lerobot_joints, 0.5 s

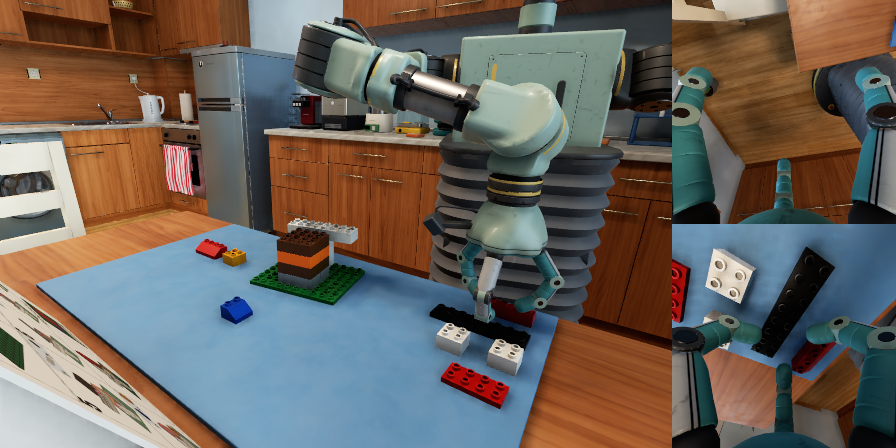R joints 94 18 -108 102 -116 86 78, 460 -43 791, 0 0 -100, -94 33 0, 48, tips 0 -32 133, 28 16 133, -28 16 133. L joints 112 50 -96 95 -118 124 -87, 496 302 1010, 0 0 -100, 0 -100 0, 142, tips 0 82 147, 71 -41 147, -71 -41 147. Torso joints 274. Base. Camera 945 -98 1050, -90 -32 -31, -34 94 0
{"right_j1.pos": 93.7, "right_j2.pos": 18.2, "right_j3.pos": -108.2, "right_j4.pos": 102.4, "right_j5.pos": -115.6, "right_j6.pos": 86.3, "right_j7.pos": 77.8, "right_grip.pos": 34, "right_thumb_x.pos": 0.0, "right_thumb_y.pos": -32.0, "right_thumb_z.pos": 132.7, "right_index_x.pos": 28.0, "right_index_y.pos": 16.0, "right_index_z.pos": 132.8, "right_middle_x.pos": -27.7, "right_middle_y.pos": 16.2, "right_middle_z.pos": 132.8, "left_j1.pos": 112.2, "left_j2.pos": 49.8, "left_j3.pos": -95.9, "left_j4.pos": 95.1, "left_j5.pos": -118.0, "left_j6.pos": 123.9, "left_j7.pos": -87.3, "left_grip.pos": 100, "left_thumb_x.pos": 0.0, "left_thumb_y.pos": 82.0, "left_thumb_z.pos": 146.6, "left_index_x.pos": 71.1, "left_index_y.pos": -41.1, "left_index_z.pos": 146.5, "left_middle_x.pos": -71.1, "left_middle_y.pos": -41.0, "left_middle_z.pos": 146.5, "t1.pos": 274.2, "forward.pos": 0.0, "left.pos": 0.0, "turn_left.pos": 0.0}

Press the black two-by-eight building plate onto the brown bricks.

{"right_j1.pos": 93.3, "right_j2.pos": 18.4, "right_j3.pos": -108.4, "right_j4.pos": 102.3, "right_j5.pos": -115.7, "right_j6.pos": 86.0, "right_j7.pos": 77.1, "right_grip.pos": 34, "right_thumb_x.pos": 0.0, "right_thumb_y.pos": -32.0, "right_thumb_z.pos": 132.7, "right_index_x.pos": 28.3, "right_index_y.pos": 16.1, "right_index_z.pos": 132.9, "right_middle_x.pos": -28.1, "right_middle_y.pos": 16.1, "right_middle_z.pos": 133.4, "left_j1.pos": 112.2, "left_j2.pos": 49.8, "left_j3.pos": -95.9, "left_j4.pos": 95.1, "left_j5.pos": -118.0, "left_j6.pos": 123.9, "left_j7.pos": -87.3, "left_grip.pos": 100, "left_thumb_x.pos": 0.0, "left_thumb_y.pos": 82.0, "left_thumb_z.pos": 146.6, "left_index_x.pos": 71.1, "left_index_y.pos": -41.1, "left_index_z.pos": 146.5, "left_middle_x.pos": -71.1, "left_middle_y.pos": -41.0, "left_middle_z.pos": 146.5, "t1.pos": 274.2, "forward.pos": 0.0, "left.pos": 0.1, "turn_left.pos": 0.0}
